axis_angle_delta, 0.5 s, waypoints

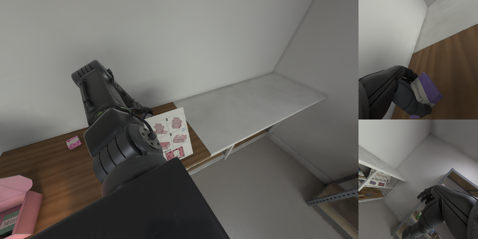R 357 -310 1011, 55 15 -82, 79 22 57, 73, tips 13 -4 105, 18 82 105, 3 82 105, -10 83 102, -23 80 90. L 213 705 931, 0 0 -100, -84 -54 0, 60, tips 13 -5 105, 18 -77 105, 4 -78 105, -10 -77 102, -23 -74 92. Base. Head 59 46. Camera 92 72 1539, 36 59 -72, 86 -52 0

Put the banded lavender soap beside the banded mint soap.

right position: 0.0 0.0 0.0; gripper: 7.3; thumb: 0.0 0.0 0.0; index: 0.0 0.1 0.0; middle: 0.0 0.1 0.0; ring: 0.0 0.0 0.0; little: -0.1 0.3 -0.1
left position: -4.9 -1.4 10.2; rotation: 0.04 -0.43 -0.90 9.8; gripper: 4.5; thumb: 0.0 -2.5 -0.3; index: -0.1 1.5 0.0; middle: 0.0 0.6 0.0; ring: 0.0 0.3 0.0; little: 0.1 0.0 0.0
base: 0.0 0.0 0.0
head: -0.1 0.0
